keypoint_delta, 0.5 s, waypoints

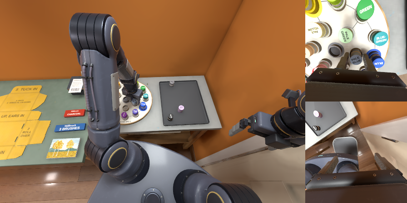R 321 416 114, 0 100 0, 93 0 -38, 110. L -114 682 424, 0 100 0, 92 0 -38, 44. Base. Head 22 58. Camera 729, 0 85 53, 100 0 0

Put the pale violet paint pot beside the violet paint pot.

R500500500500500500500500500 L568457489500501497503501504 B500500500 E500500
